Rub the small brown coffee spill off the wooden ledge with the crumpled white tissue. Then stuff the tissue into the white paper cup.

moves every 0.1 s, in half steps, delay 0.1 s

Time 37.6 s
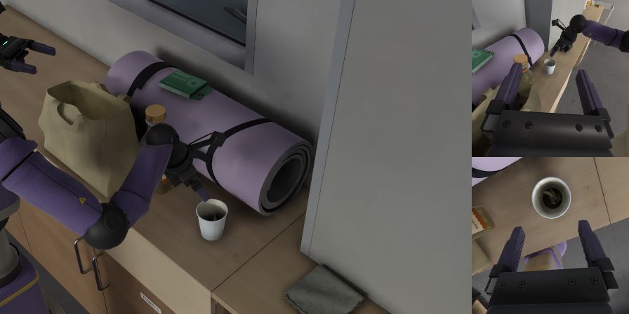C541 R487720474536591521550500414068e449686413 L401663513595507471471504404068e303674514

done
